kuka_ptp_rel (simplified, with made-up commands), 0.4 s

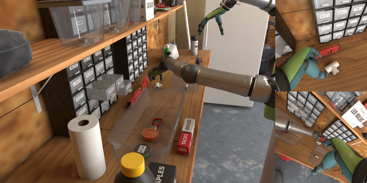R joints 143 23 -97 90 -68 79 -133, 462 0 423, 0 0 -100, 92 38 0, 96, tips 15 -12 123, 21 106 124, 4 106 125, -13 107 122, -28 104 102. L joints 96 17 -105 56 69 -44 89, 809 73 95, 25 -42 -87, -90 -43 -5, 39, tips 15 -10 125, 15 -84 126, 7 -43 74, -10 -40 66, -21 -39 59. Camera -110 1143 653, 65 -63 -42, -71 -70 -6

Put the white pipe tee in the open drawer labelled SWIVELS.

L: PTP_REL {A1 -3.17, A2 -3.21, A3 0.80, A4 -3.53, A5 -2.21, A6 2.06, A7 4.52}
L: GRIP(38.6)
